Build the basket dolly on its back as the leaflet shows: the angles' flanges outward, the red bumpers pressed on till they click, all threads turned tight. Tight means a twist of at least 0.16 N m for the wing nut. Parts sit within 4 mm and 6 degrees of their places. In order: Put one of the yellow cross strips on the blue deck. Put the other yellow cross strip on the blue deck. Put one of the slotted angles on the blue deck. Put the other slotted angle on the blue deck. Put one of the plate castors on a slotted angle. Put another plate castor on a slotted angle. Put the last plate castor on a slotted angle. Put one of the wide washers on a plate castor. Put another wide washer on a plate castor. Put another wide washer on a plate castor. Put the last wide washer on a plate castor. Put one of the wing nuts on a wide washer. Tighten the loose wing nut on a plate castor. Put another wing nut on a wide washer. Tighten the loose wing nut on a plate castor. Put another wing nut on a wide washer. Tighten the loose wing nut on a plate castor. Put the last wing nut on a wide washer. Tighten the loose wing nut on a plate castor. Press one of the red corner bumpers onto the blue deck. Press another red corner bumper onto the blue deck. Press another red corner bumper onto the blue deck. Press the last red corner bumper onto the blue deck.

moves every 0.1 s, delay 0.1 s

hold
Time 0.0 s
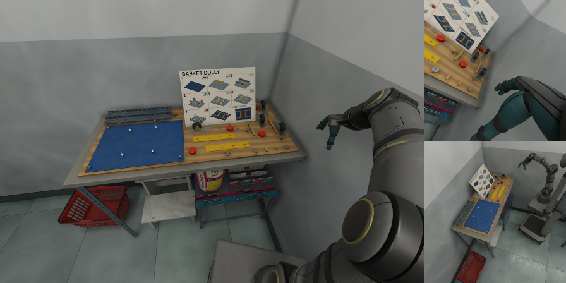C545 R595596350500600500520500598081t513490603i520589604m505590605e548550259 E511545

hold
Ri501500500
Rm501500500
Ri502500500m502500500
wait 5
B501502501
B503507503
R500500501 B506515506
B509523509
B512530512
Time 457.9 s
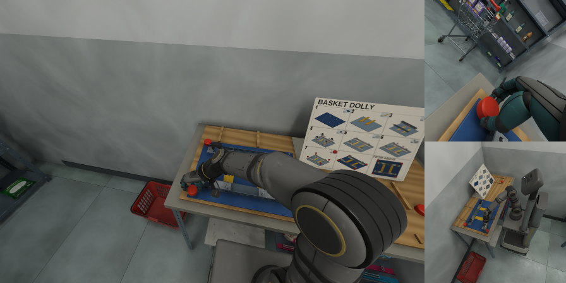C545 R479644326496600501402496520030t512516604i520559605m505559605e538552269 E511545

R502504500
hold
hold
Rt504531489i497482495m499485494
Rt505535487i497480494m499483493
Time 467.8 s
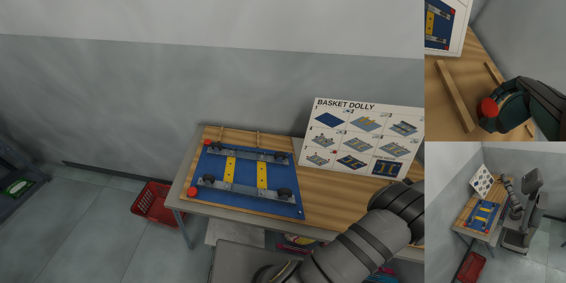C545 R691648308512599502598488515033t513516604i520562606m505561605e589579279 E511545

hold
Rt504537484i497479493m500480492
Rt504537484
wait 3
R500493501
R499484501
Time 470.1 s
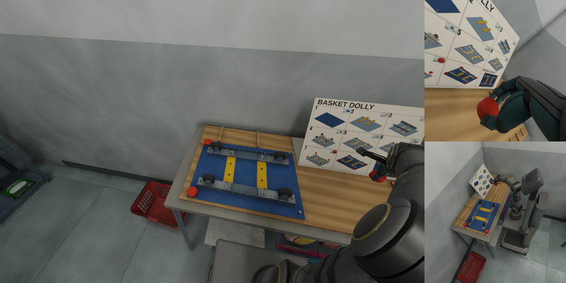C545 R632613324511599506587488548031t513518604i521561605m505561605e549549256 E511545

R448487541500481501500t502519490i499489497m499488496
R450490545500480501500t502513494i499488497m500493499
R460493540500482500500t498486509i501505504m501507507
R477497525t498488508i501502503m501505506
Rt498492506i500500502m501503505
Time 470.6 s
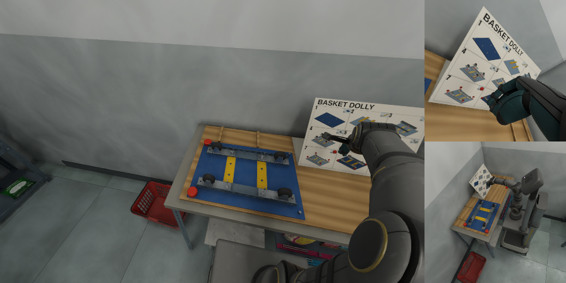C545 R609608342508599508570488570000t514542598i520548604m505542601e546549254 E511545

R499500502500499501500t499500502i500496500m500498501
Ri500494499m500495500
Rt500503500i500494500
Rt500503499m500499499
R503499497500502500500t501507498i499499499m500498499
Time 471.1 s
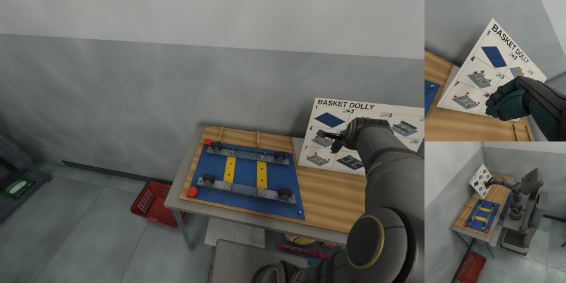C545 R607607344508599509567489573000t513535605i520545606m506543606e546549254 E511545

R512495488500508500500t500496499i501509500m500507500
R523493476500517500500t500480501i502520501m501520501
R535496463500529500500t500472500i500523500m501525500
R543502454500537500500i499519499m500520500
R548509450500543500500
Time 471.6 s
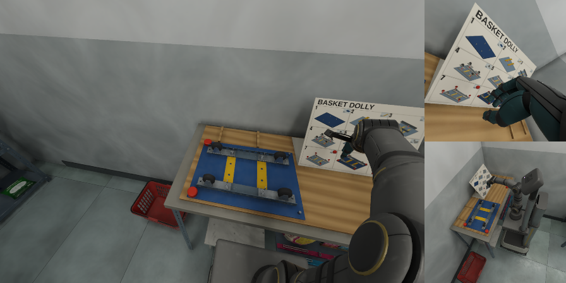C545 R614606337509599507579489560027t513521605i522560607m506560606e546549253 E511545

R550514448500546499500
R550519448499547499500
R549522449499548499500
R548526450499548500500
R548529451499548499500
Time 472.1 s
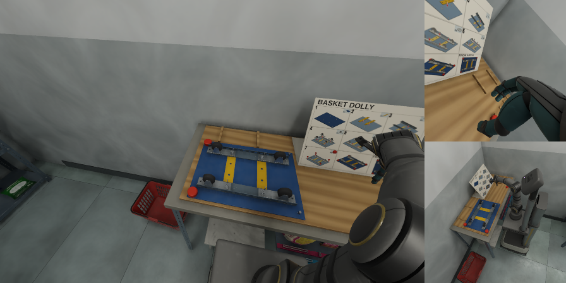C545 R635612313511599500599489495050t513509604i520571605m506571606e550550258 E511545

R547534452499548499500
R544538454499548499500
R539544460499546500500
R531546468500541500500
R519543480500529499500
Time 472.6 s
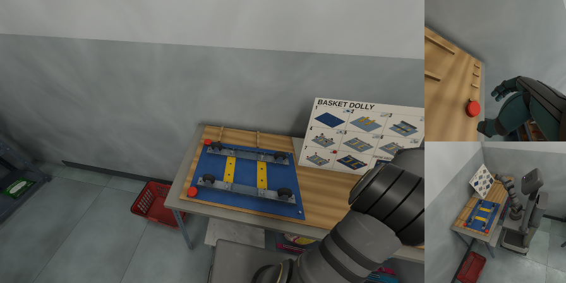C545 R655628292508599492570489429050t513508604i520571605m506571606e566559276 E511545

R509534490500517499500
R502520497
hold
hold
hold
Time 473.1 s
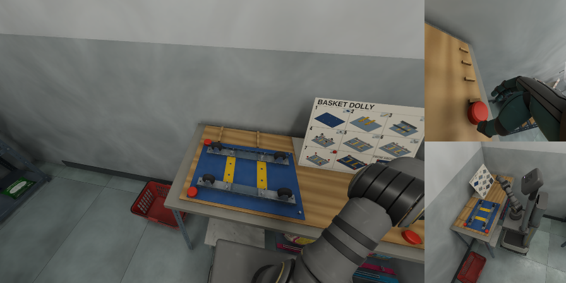C545 R660641286506599490547488413050t513508604i520571605m506571606e576569283 E511545

R502507500
R504515500
R503519500
R502516500
R500509500
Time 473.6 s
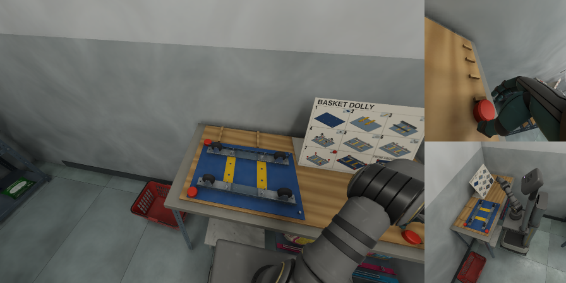C545 R661646286506599490547488413050t513508604i520571605m506571606e577570284 E511545

R500504500
hold
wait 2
Rt500506500i500495500m499495499
hold
Ri500495500m500495500
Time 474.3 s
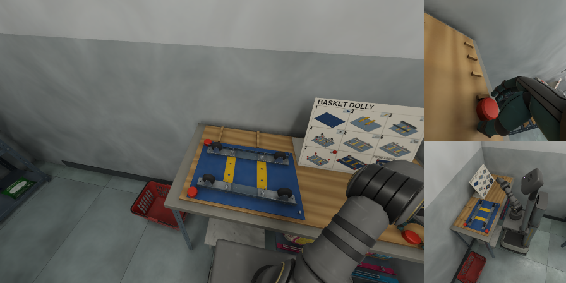C545 R661648286506599490547488413048t513509604i520570605m506570605e578571285 E511545

Rt500504500i500495500m500496500
Rt500504500i500495500m500496500
Ri500495500m500495500
Rt500499500i500501500m500495500
Rt500506499i499497499m500498499
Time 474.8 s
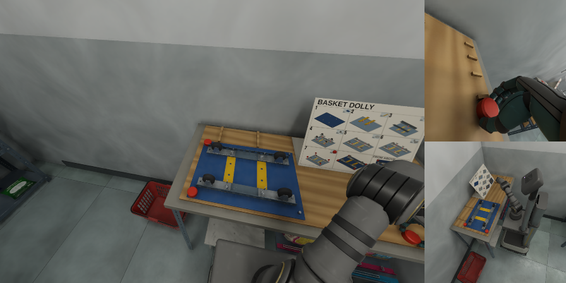C545 R661648286506599490547488413035t513514604i520563605m505562605e578571285 E511545

Rt502523495i499489498m500492497
Rt502530491i498486497m500489496
Rm500488496
Rt503528491i498484496m499486496
Rt503528491i498483496m499485495
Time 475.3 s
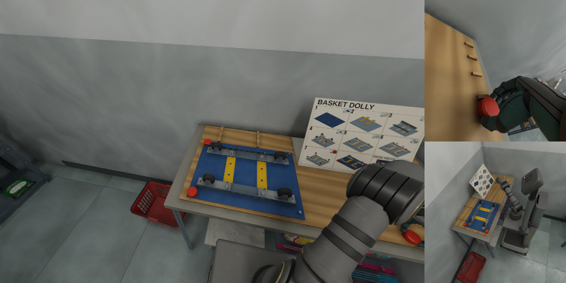C545 R661648286506599490547488413032t513518604i520563605m505562605e578571285 E511545

Rt503529490
Rt503530490i498483496
Rt503531489m500485495
Rt501516496i499491498m500492498
Rt500500499i500500499m500499500
Rt500499500i500501500m500501500
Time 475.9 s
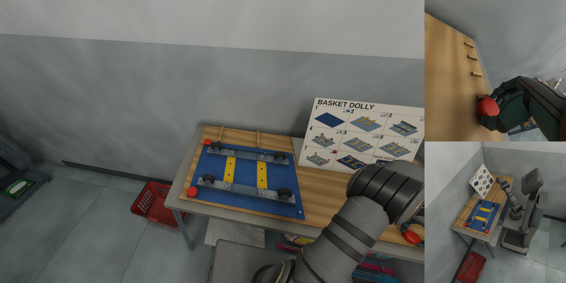C545 R661648286506599490547488413032t512517604i520562605m504561605e578571285 E511545

Rt500499500i500502500m500502500
Rt500499500i500502500m500502499
Rt500499500i500503500m500503500
Rt500496500i500504500m500504500
Ri500502500
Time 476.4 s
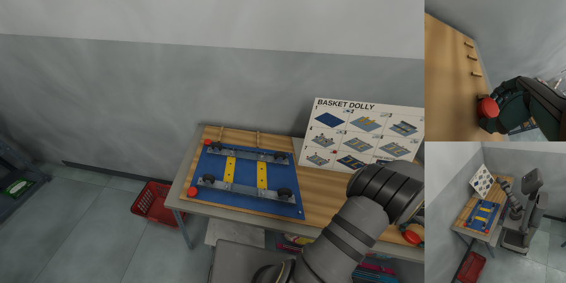C545 R661648286506599490547488413038t512514604i520565605m504564605e578571285 E511545

Rt500498500m501502500
hold
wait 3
R500501500
hold
R500502500
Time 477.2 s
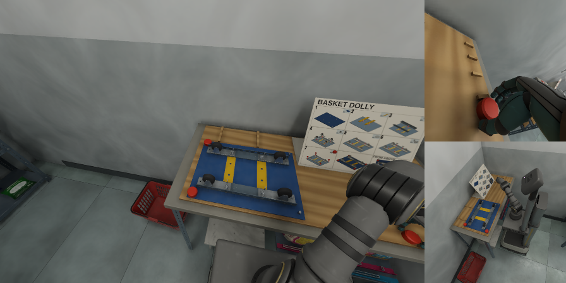C545 R661648286506599490547488413044t512511604i520567605m505567605e578571285 E511545

hold
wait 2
Rt501503500i500498500m500498500
Rt501506500i500495500m500495500
hold
Rt500505500i500495500m500495500
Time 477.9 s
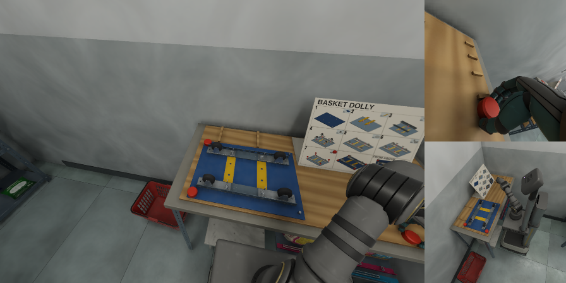C545 R661648286506599490547488413037t513514604i520564605m505564605e578572285 E511545

R500500501t500499500i500501500m500495500
Rt501513498i499494499m500494498
Rt502528492i499487497m499488496
Rt503534488i499483496m499486495
Rt502525492i499486497m500488496
Rt502528490i499484496m500486495
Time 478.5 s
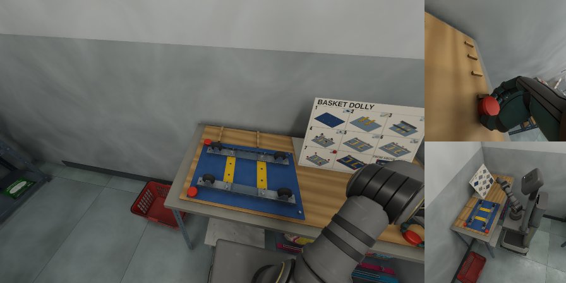C545 R661648286506599490547488413031t513519604i520563605m505562605e578572285 E511545

Rt503531488i498482496m500484494
Rt503534485i498480494m499482493
hold
hold
R500493501
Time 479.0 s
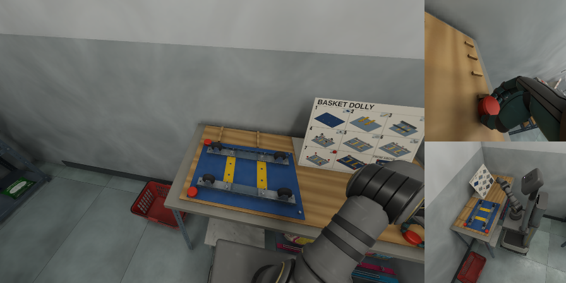C545 R661648286506599490547488413031t513519604i519563605m505562605e578572285 E511545

R499485501499498500500
R495474502500488500500
R488466503500476500500
R477465508501466500500
R467470513501462500500
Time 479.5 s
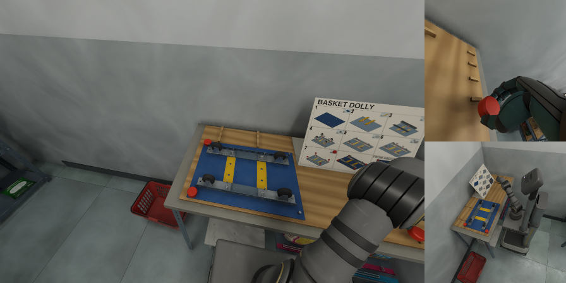C545 R658639287508599491562488423031t513519604i519563605m505562605e573566282 E511545

R459476519501461500500
R455480523500461501500
R453482528500461501500
R453483532500462501500
R454484535501464501500
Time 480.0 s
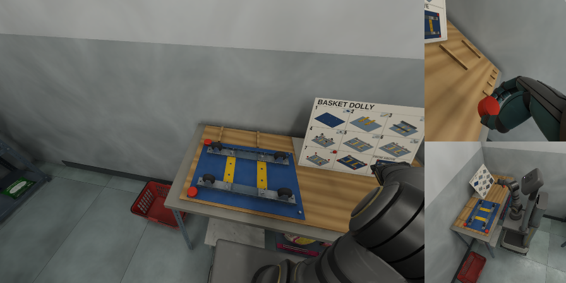C545 R640629297511599497596489473031t513519604i519563605m505562605e554551263 E511545

R456485538501465501500
R458485540501467501500
R459486542501468501500
R461486545501470501500
R463486546500470501500
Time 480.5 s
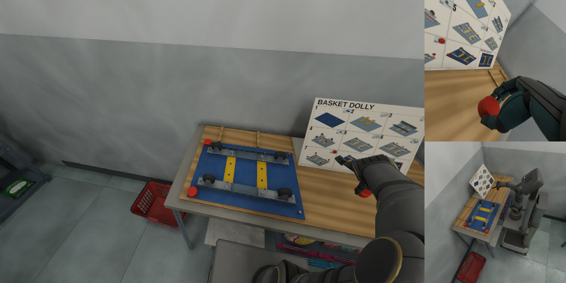C545 R620622315510599504596489525031t513519604i519563605m505562605e545549248 E511545

R466486548500471501500
R468487549500471501500
R470489551501472501500
R472491553501473501500
R473494555501473501500
